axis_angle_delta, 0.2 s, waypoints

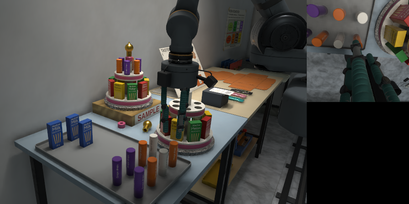R 410 155 131, -1 0 -100, 76 -65 0, 42. Base. Camera 113 723 447, 52 -78 -34, -82 -57 4

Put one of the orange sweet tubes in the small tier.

position: 0.0 0.0 -1.6; rotation: 0.45 -0.89 -0.02 0.6
base: 0.0 0.0 0.0
